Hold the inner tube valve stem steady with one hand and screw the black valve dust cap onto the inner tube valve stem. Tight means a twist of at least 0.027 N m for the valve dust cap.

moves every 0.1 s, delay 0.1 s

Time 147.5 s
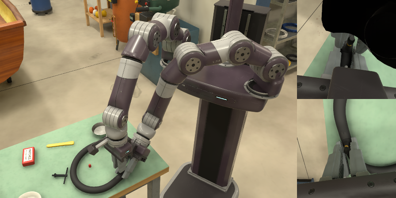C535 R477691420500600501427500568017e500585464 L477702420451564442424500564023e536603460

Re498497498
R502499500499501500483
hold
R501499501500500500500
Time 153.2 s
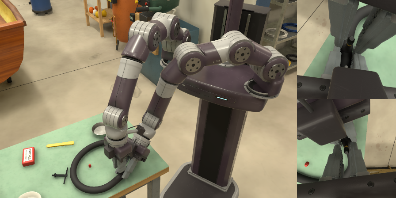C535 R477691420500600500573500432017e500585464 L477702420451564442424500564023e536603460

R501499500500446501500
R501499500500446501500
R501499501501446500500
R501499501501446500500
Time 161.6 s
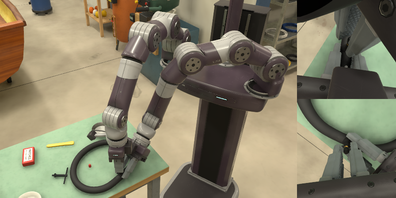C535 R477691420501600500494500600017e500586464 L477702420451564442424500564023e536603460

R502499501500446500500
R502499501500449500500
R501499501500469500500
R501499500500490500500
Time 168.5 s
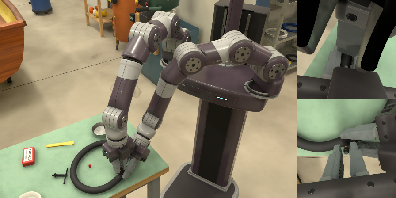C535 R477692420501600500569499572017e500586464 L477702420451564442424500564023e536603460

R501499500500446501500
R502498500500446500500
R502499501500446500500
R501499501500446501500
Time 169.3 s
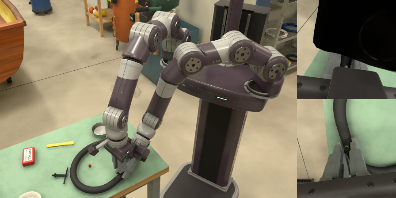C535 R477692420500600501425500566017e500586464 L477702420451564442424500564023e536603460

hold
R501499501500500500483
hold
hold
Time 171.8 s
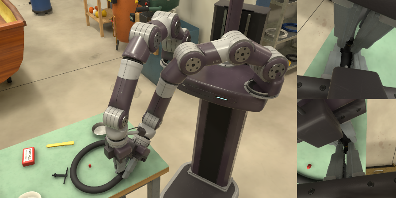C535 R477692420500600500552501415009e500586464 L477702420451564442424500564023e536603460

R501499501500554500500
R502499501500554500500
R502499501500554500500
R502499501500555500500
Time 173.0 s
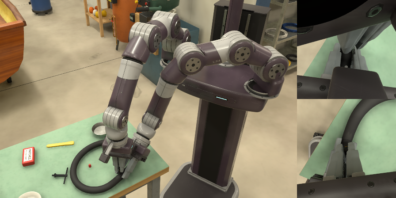C535 R477692420500600500402500522009e500586465 L477702420451564442424500565023e536603460

hold
R501499501500500500514
R501499501500500500508
hold
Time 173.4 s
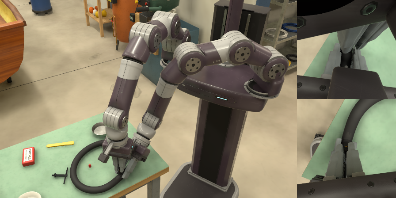C535 R477692420500600501403500524020e500586464 L477702420451564442424500564023e536603460

hold
R501499500500496500500
R501499500500477500500
R501499500500456500500
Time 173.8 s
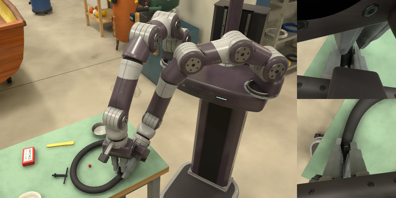C535 R477692420500600501402500522017e500586464 L477702420451564442424500564023e536603460

R501498500500447500500
R502499501500446500500
R502499501500446500500
R501499500500446500500
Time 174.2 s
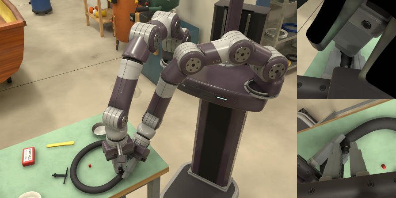C535 R477692420500600500413500450017e500586464 L477702420451564442424500564023e536603460

R501499500500446500500
R501499501500446500500
R501499501500445500500
R501499500500445500500
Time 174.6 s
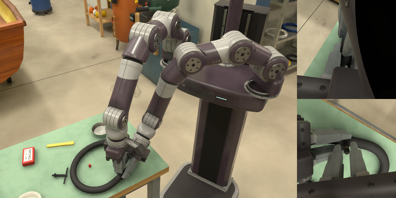C535 R477692420500600500478500402017e500586465 L477702420451564442424500564023e536603460

R501499500500446500500
R501499501500446500500
R501499501500446501500
R502498500500446501500
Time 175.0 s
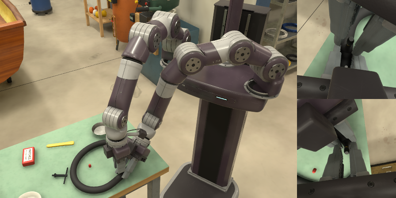C535 R477692420501600500558500418017e500586465 L477702420451564442424500564023e536603460

R502498500500446500500
R501499500500446500500
R501499501500446501500
R501499501500445501500
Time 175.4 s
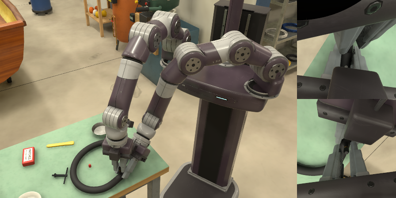C535 R477692420501600500599499487017e500586465 L477702420451564442424500564023e536603460

R501499500501445501500
R501499500501450500500
R501499500500469500500
R501499501
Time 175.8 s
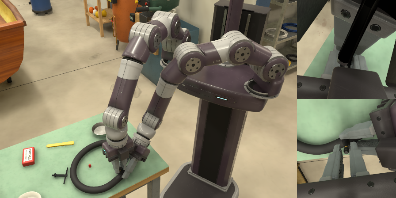C535 R477692420500600501578499563017e500586464 L477702420451564442424500564023e536603460

hold
R502499500500500500483
R501499500
hold
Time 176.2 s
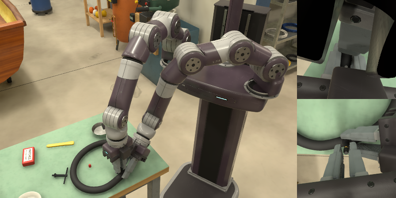C535 R477692420500600500571500570009e500586465 L477702420451564442424500564023e536603460

hold
R501499501500504500500
R502499501500522500500
R502499501500541500500
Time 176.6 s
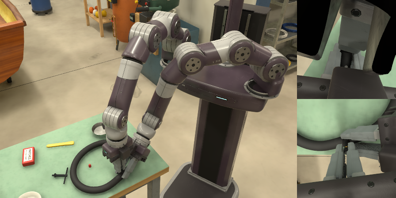C535 R477692420500600500576500565009e500586465 L477702420451564442424500565023e536603460

R501499500500549500500
R501499500500550500500
R501499501500551500500
R501499501500551500500
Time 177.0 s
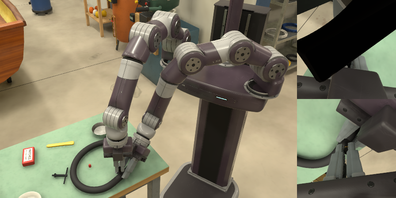C535 R477692420500600500600500497009e500586465 L477702420451565442424500564023e536603460

R501499501500551499500
R501499500500551499500
R501499500500551500500
R501499500500550500500
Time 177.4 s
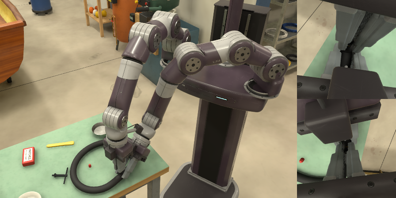C535 R477692420500600500568500427009e500586465 L477702420451565442424500565023e536603460

R501499501500550500500
R501499501500551500500
R501499501500551500500
R501499501500551500500
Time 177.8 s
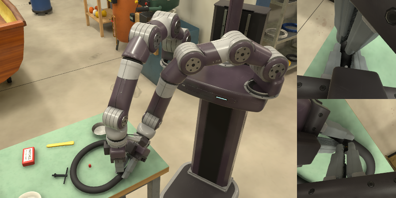C535 R477692420500600500498500400009e500586465 L477702420451564442424500565023e536603460

R501499501500551500500
R501499501500551500500
R502499501500551500500
R502499500500551500500
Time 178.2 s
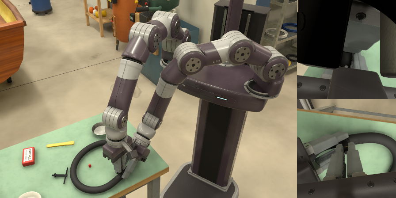C535 R477692420500600500428501430009e500586465 L477702420450564442424500565023e536603460

R502499500500551500500
R501499500500547500500
R501499501500530500500
hold
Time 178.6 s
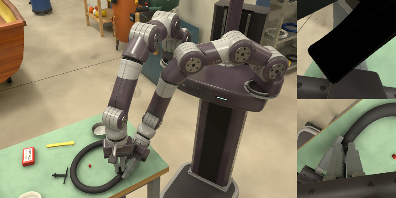C535 R477692420501600500400501493009e500586465 L477702420450564442424500565023e536603460

hold
hold
R501499500500515500500
R501499500500527500500
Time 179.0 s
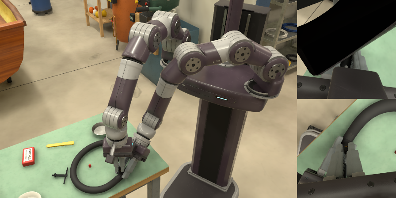C535 R477692420500600500400500500009e500586465 L477702420450564442424500565023e536603460

R501499500500519500500
hold
R501499501500501501500
hold
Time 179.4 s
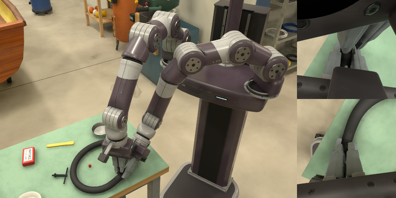C535 R477692420500600500403500523009e500586465 L477702420450564442424500565023e536603460

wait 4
R501500501
hold
hold
R501500501500500500515 L502499500500500500524
hold
R501499501
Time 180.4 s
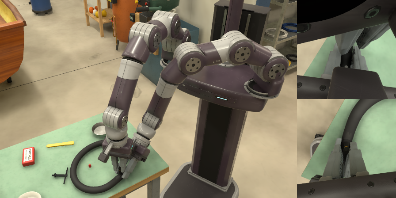C535 R477692420500600500403500523024e500586465 L477702420451564442424500565037e536603460

hold
R502495501500500500503 L501496501
R502490501 L503493503
R501484500500500500505 L505489505
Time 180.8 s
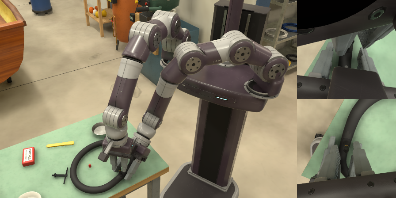C535 R477691420500600500403500523027e500586465 L477701420451564442424500565047e536602460

R501480500 L506486507
R501476501500500500507 L508482509
R501473503 L510479511
R501471503501500500508 L512476514
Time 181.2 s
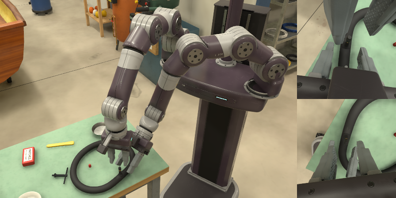C535 R477682420500600500403500523039e501580467 L480695424450564442424500565047e538596462

R501471504 L514473517
R501472504 L516472518
R501475504 L517473518
R501480505 L515477517
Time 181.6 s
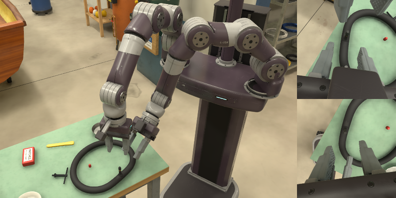C535 R476669422500600500403500523047e503571472 L487682432450564442424500565047e544581468

R501486504 L511482513
R500491502 L507489509
L504495504
hold
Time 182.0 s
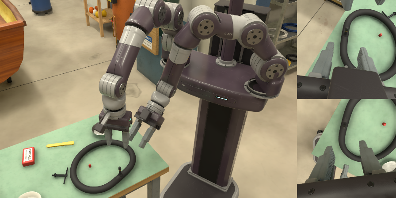C535 R476665423500600500403500523047e504568474 L490677436450564442424500565047e546576471

hold
hold
hold
hold
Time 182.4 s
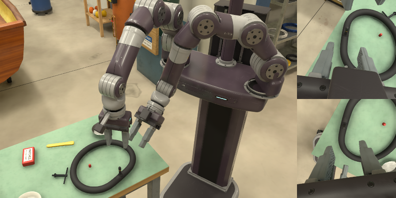C535 R476665423500600501403500523047e504568474 L490677436451564442424500565047e547576471

L501499500
hold
hold
hold
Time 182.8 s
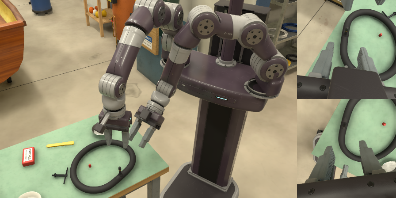C535 R476665423500600501403500523047e504568474 L490677436451564442424500565047e547576471

done
